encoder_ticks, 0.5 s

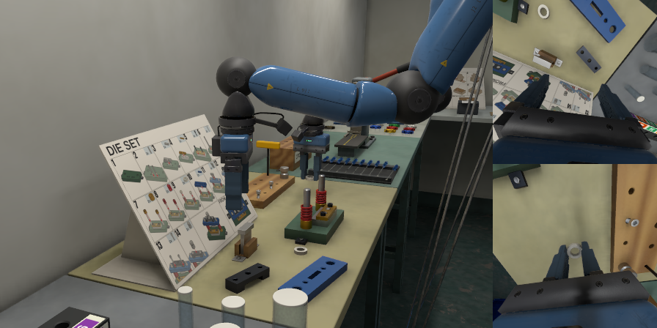R joints 2 -3 97 0 -94 105, 420 -228 68, 0 -1 -100, 96 -29 0, 27. L joints 7 22 81 0 -103 -7, 565 271 162, 0 0 -100, 0 100 0, 94. Torso joints 807. Base. Camera 440 1158 450, 12 -96 -25, -99 -12 0
2068,2018,3147,2045,981,3241,27,2123,2299,2972,2048,873,1973,94,807,0,0,2048

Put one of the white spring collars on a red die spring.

1850,2029,3300,2047,815,3459,0,2123,2299,2973,2048,873,1973,94,807,0,0,2048
